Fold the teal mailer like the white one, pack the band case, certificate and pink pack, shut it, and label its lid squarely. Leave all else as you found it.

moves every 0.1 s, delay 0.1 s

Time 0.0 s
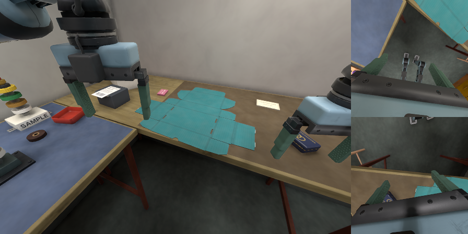C536 R567554292500600501400500507110e628516248 L469535304500600500600500492110e399502280 E504536

hold
E510499
E535496
E569491
E598488
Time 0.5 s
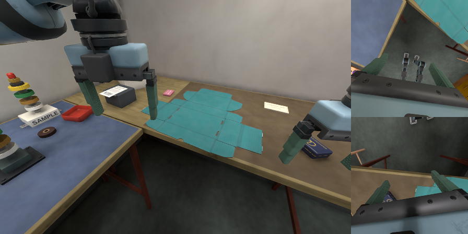C536 R571554287500600501401500514110e629516238 L476535306500600500599500484110e404502287 E509536

E612486
E605487
E581490
hold
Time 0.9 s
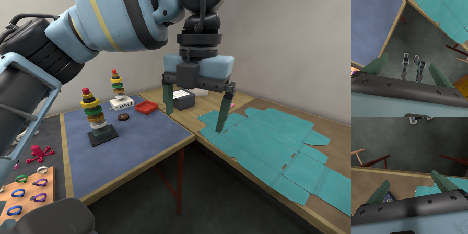C533 R590555248500600501417500556110e621517179 L512537308500600500582500443110e440504322 E535532

hold
hold
hold
hold
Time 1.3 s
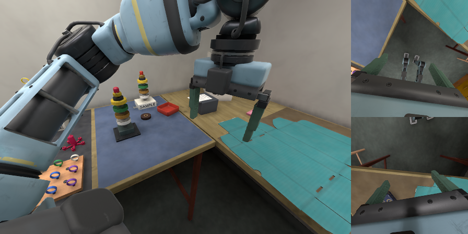C532 R592555237500600501424500565110e614518165 L522537305500600500575500434110e451504328 E541532

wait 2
R500498500e502504502 L500498500e503504502
R500492500e505514508 L499492500e510514507
R500484500e507518513 L500484499e516517508
R500478500e505515515 L500478500e517510505
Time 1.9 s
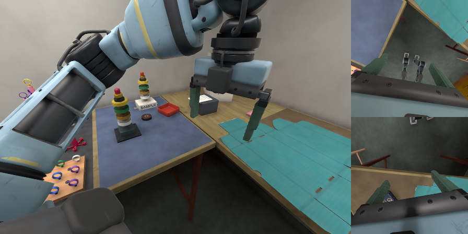C532 R592555238500600501424499565110e616522167 L522536306500600500575500434110e453509330 E541532

R500475500e502509516 L500475500501500500500e510495500
R500478500e500501512 L500477500e504484497
R500482500e499490505 L500481500500500500500e500482497
R500488500e498486499 L501488501e498485499
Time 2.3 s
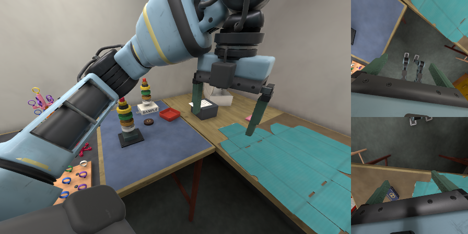C532 R594554240500600501424499565110e619535175 L524535307500600501575501434110e460517333 E541532

R500496500
hold
hold
hold
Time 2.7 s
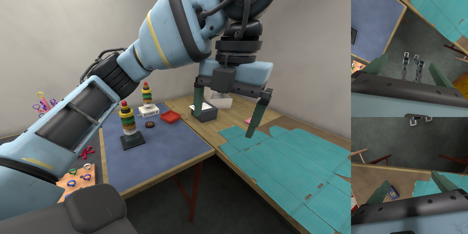C532 R595556241500600501424499565110e619536175 L524537309500600500575500434110e460517333 E541532

R500499500
B502500499
L500500500 B509500496
B521501491
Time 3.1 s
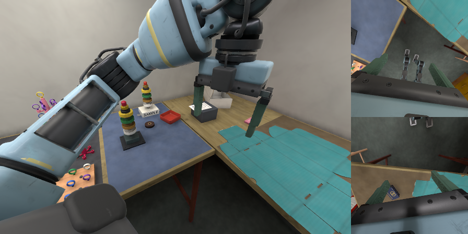C532 R595555241500600501424499565110e619536176 L524537309500600501575500434110e460517333 E541532

B535501486
L503502503499500501500 B547501481
B555501478
B560501475
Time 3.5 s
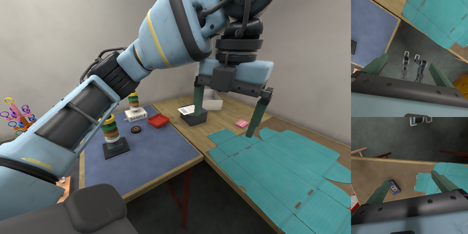C532 R595555241500600501424499565110e618535174 L525537308500600500575500434110e457517331 E541532

B561501474
B561501474
L500500500 B557501477
B548501480
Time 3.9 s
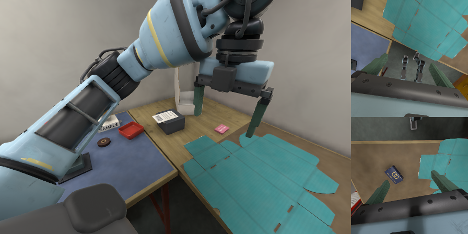C532 R595555240500600501424499565110e617535174 L524537308500600500575500434110e457517330 E541532

B538501484
B526500489
B513500494
hold
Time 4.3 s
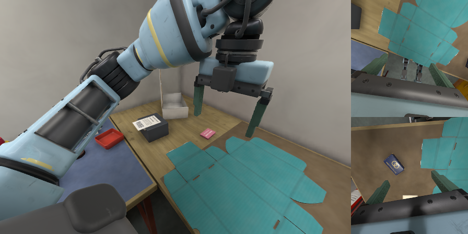C532 R595555240500600501424499565110e618535175 L524537308499600500575500434110e459517332 E541532

hold
hold
hold
hold
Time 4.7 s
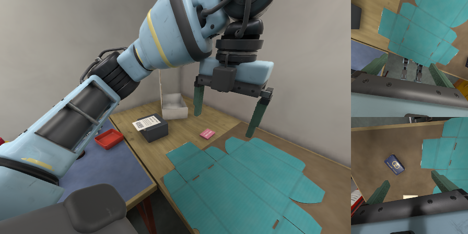C532 R595555241500600501424499565110e619535176 L524537308500600500575500434110e460517333 E541532

hold
hold
E497502
E479513
E449530
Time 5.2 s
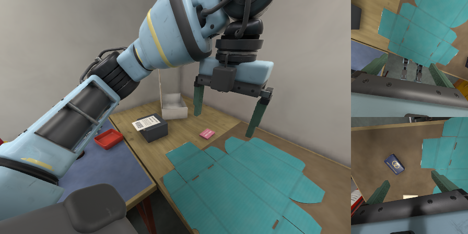C532 R595555241500600501424499565110e619535176 L524537308500600500575500434110e460517333 E541532

E419547
E405556
E412552
E439536
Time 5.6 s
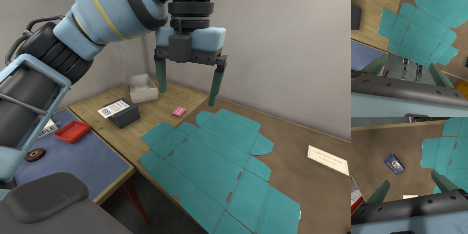C541 R587552269500600501409499541110e628532214 L500533315500600500591500458110e431513320 E525541

hold
hold
hold
hold
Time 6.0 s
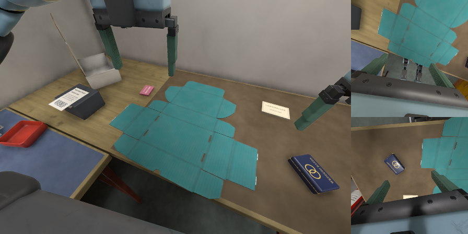C548 R576549289500600501402499522110e629529243 L482531315500600500597500477110e414511306 E513548

hold
hold
R496505506500501500460e498497502 L497509509500501500460e493497497
R491512513500502500460e496494506 L493519519500502500460e487496495
R486517519500503500460e493491510 L489528529500503500460e484497494
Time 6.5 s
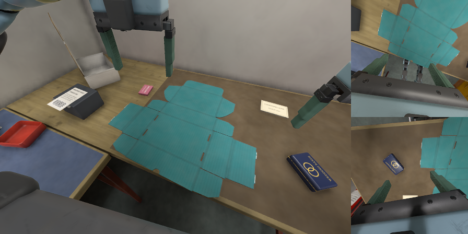C549 R575551291499600501402499522097e628529244 L481533318499600500597501477100e412510305 E513548

R483521523500504500460e490490513 L488534536500504499460e485497494
R483523525500505500460e488492516 L486537539500504499460e488503497
R483522525500505500460e486499519 L486537538500504500460e493513502
R483523525500505500460e485505521 L486538539501504500460
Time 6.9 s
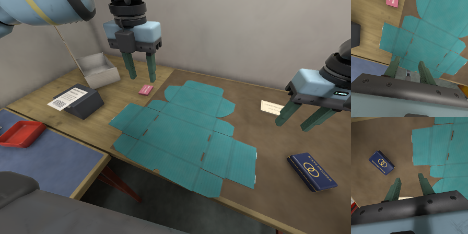C549 R568560301500600500404500528039e624525249 L475548333500600499596500471042e406510303 E513548

R483524525500505500468 L487538539501505500465
R483524524500504500500 L486538539500505500500
R484525523501504500500 L487537538501504499500
R488530518501505500500 L488541534501504500500e503517504
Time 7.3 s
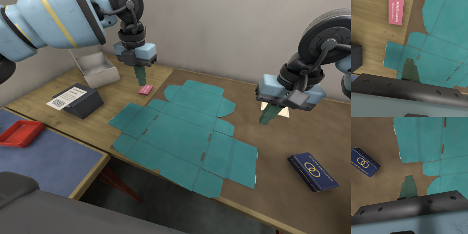C549 R560569311500600500406500535000e617527258 L469564350500600499593500464000e406519306 E513548

R491534513500505500500 L490544529501504500500
R495536508500504500500 L494548520501504500500
R498536503500504499500 L497551510500504500500
R500526501 L499536503
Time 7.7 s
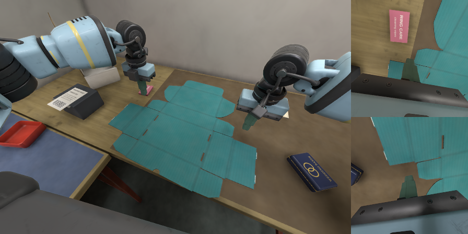C549 R557585316500600499409500541000e613534263 L465586361500600500591500458000e408528308 E513548

R500515500 L500518501
R500509499 L500509500
R500507500 L501508499
R500505500
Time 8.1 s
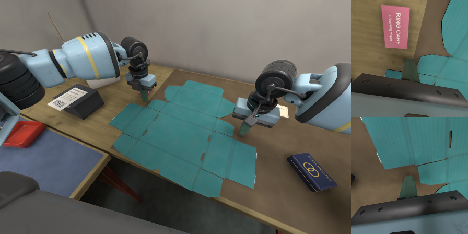C549 R557592317501600500410501543000e613539264 L465594361500600500590500457000e409534309 E513548

L500502500
R500500500
hold
R499500501 L501502499
R492501505 L507501496
R485502508 L513500493
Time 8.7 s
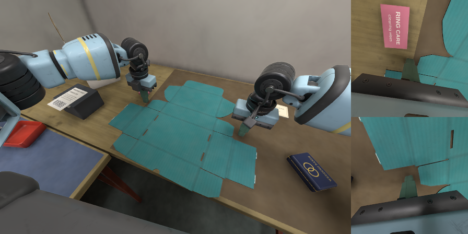C549 R557593317500600500410500543000e613539264 L465594361500600500590500457000e409534309 E513548

R489497506 L512500494
R496491502
R496484502501500501500 L503500498
R493480503
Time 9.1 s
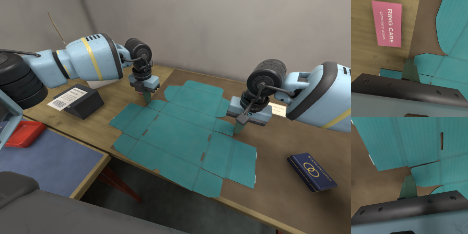C549 R553592319501600499410501543000e609539267 L468594359499600500591501458000e410534309 E513548

R488477506
R482477508
R475480512501500502500
R469488514502500504500
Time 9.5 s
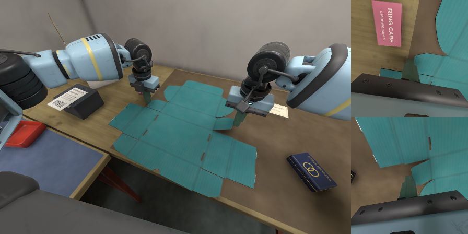C549 R549582321501600500410501543000e606534269 L468594359499600500591501458000e410534309 E513548

R467499515503500507500
R469504516505500509500
R472511514506500511500
R474517513506500511500e495513503
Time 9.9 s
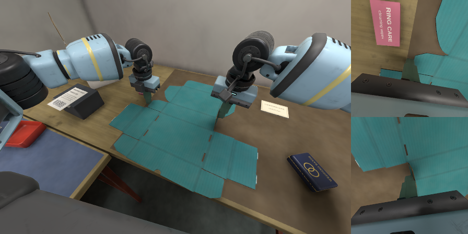C549 R536580327492600504410491543000e598535274 L469594359500600500590500457000e410534309 E513548

R479522511504500508500
R484524508503500506500
R491520504
R496513502
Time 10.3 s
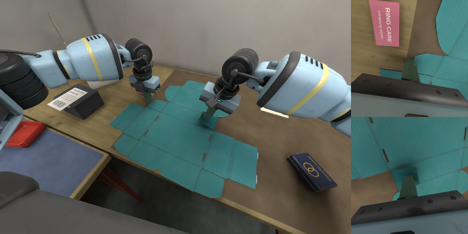C549 R526589331479597510412477542000e596541275 L469594359500600500590500457000e410534309 E513548

R499507501
L500500500
hold
hold
L503500499
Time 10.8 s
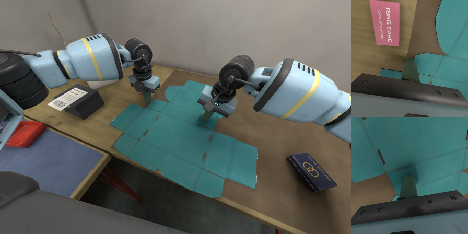C549 R525591332478597510412476542000e595543276 L469594359500600500590500457000e410534309 E513548

L505499498
L505496498
R499505501 L505491498
L507486497
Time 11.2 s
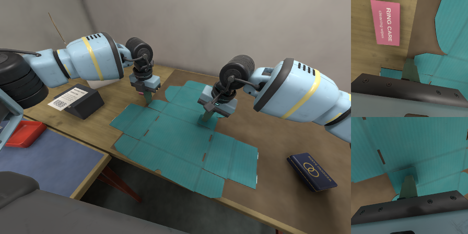C549 R525591332478597510412476542000e595543276 L469593359499600500591501458000e411534309 E513548

L509483496
L513480494
L519479492
L525483489499501498500
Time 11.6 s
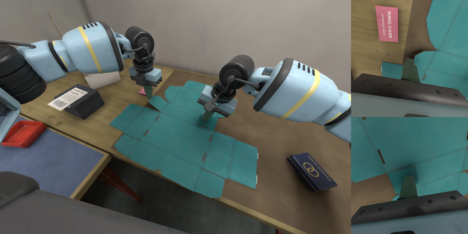C549 R525591332479597510412476542000e595543276 L472584358499600501591501458000e412530309 E513548

L530489486498501496500
L533498485496501493500
L531502487495500490500
L528509487495500489500
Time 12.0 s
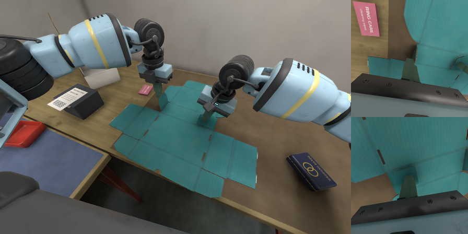C549 R525591332478597510412476542000e595543276 L485580352506600497590493457000e416528310 E513548

L526516488495500489500
L522523491496500491500
L516525494497500494500
L509520497
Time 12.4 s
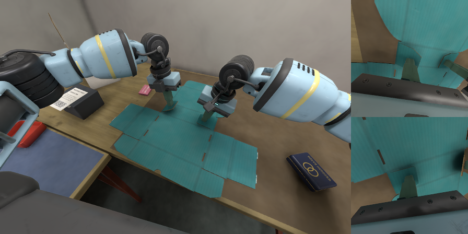C549 R525591332478597510412476542000e595543276 L495588347520597490588478458000e418535311 E513548

R501502500 L503512499
R506489497499500498500 L494492503501500501500
R515474493498500496500 L484474508502500503500
R528468486498500496500 L472468513502500504500
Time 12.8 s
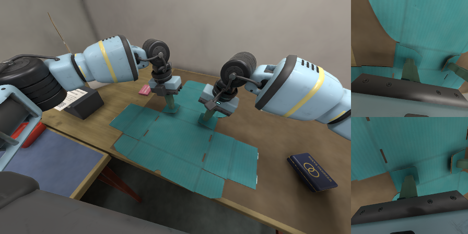C549 R527588331480598509412478542000e596542275 L495588347520597491588477458000e418537311 E513548

R537475478498500496500 L461475514502500504500
R530488466498500496500 L455488502502500504500
R517498455498500496500 L453499485502500505500e458495486
R503504447498500496500 L456505470502500505500e456497483
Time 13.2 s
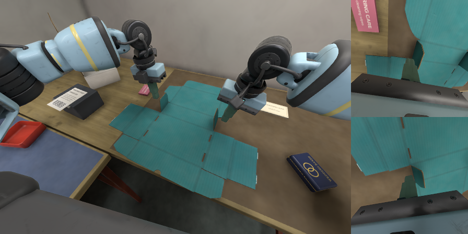C549 R540579319486599507411484542000e606536269 L477580349514599494589484457000e409531308 E513548

R494505445497500496500e513497489 L461505462502500504500e456499479
R491506444497500496500e508495493 L463505458501500504500e457501475
R490506445498500495500 L463506457501500504500e461500475
R490506445498500495500 L463507458501500505500
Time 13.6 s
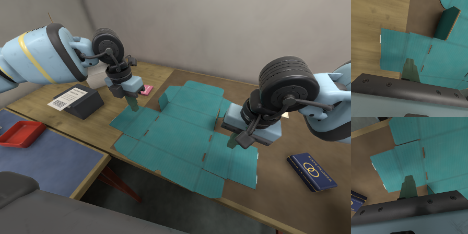C549 R538581295492600504410491543000e613535263 L460582333508600497590491457000e389531299 E513548

R490507446497500496500 L464508459501500505500
R491518454497500496500 L469518465501500504500
R493528463497500496500 L476528472501500504500
R496525480 L486525484
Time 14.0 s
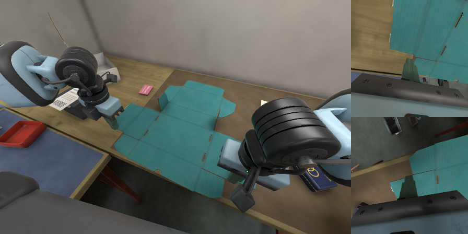C549 R534587274499600501410499543000e612536264 L445588316502600500590498457000e374533287 E513548

R499515494 L496515495500500501500
R500510499 L500510500
R500508500 L501508500
R500506500 L500505501
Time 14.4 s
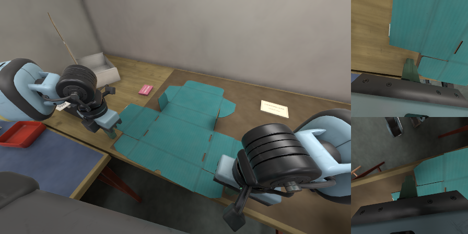C549 R534593270500600500410500543000e611541265 L443594314500600500590500457000e371536284 E513548

hold
hold
R496503501 L509502495
R492500503500499499500 L516500491500499500500
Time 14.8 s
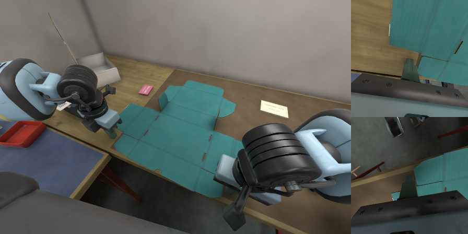C549 R534594270500600500410500543000e611541265 L443594314500600500590500457000e371536285 E513548

R492495503500499500500 L513500492
R496490502e497490503
R495484502
R493480504
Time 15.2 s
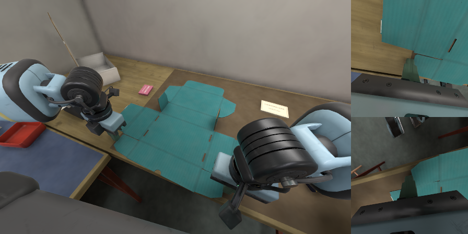C549 R532591271501600499409501542000e609539267 L447594311499600501591501458000e374536287 E513548

R488477507
R482476509 L503500499
R474480512502500503500
R469488515502500504500
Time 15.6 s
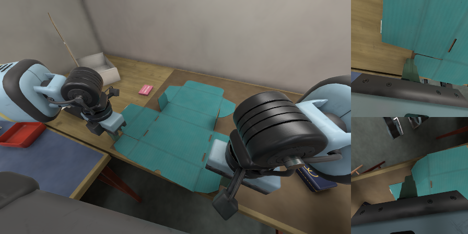C549 R527581273501600499409501542000e604533270 L447594311499600501591501458000e374536287 E513548

R467498516503500507500
R469503515505500510500
R471510514506500511500e492511505
R474517513506500511500e495515503 Le500496500
